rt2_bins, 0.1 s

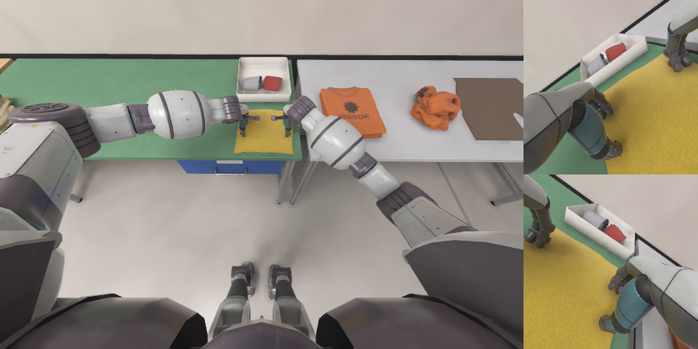R 729 -126 823, 2 0 -100, 100 -3 2, 60, tips 21 18 153, 30 98 155, 5 98 154. L 731 90 823, 1 -1 -100, -100 3 -1, 60, tips 21 -17 153, 30 -98 154, 6 -98 154. Base. Head 0 63. Camera 110 0 1514, 46 0 -89, 0 -100 0

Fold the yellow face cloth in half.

0 128 128 128 128 128 128 126 128 128 128 128 128 128 128 128 128 128 128 128 128 128 128 125 128 128 128 128 128 128 128 128 128 128 128 128 128 128
